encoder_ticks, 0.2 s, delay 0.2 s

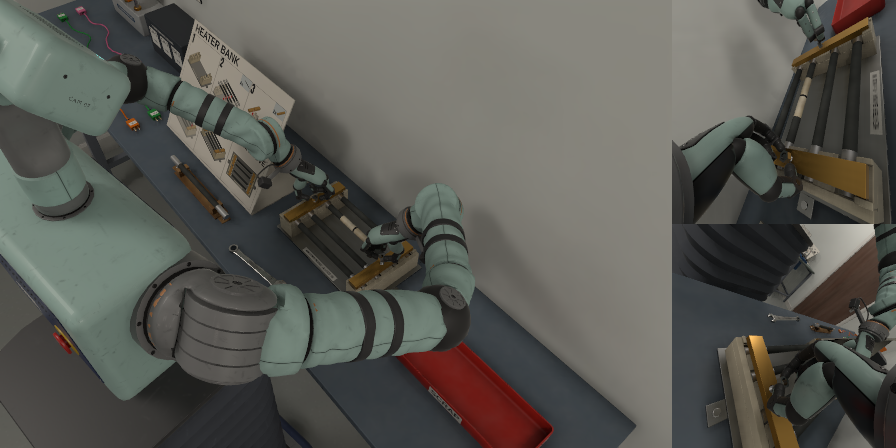R joints 54 39 -63 69 130 -84 -64, 450 -137 73, 0 0 -100, -43 90 0, 2, tips 15 28 90, 15 48 91, 6 38 53. L joints 61 43 -85 89 63 -37 36, 486 88 61, 0 0 -100, -69 73 0, 10, tips 14 -23 91, 15 -56 92, 5 -37 62. Torso joints 393. Base. Camera -108 -540 1011, 46 44 -77, 67 -74 -1
2657,2489,1327,2834,3532,1088,1318,2,15,28,90,15,48,91,6,38,53,2738,2541,1086,3061,2768,1631,2460,10,14,-23,91,15,-56,92,5,-37,62,393,0,0,2048

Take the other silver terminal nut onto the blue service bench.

2658,2489,1327,2834,3532,1088,1319,0,17,36,86,16,41,88,6,38,52,2737,2540,1088,3059,2767,1628,2467,4,14,-27,91,15,-51,92,5,-37,61,393,0,0,2048
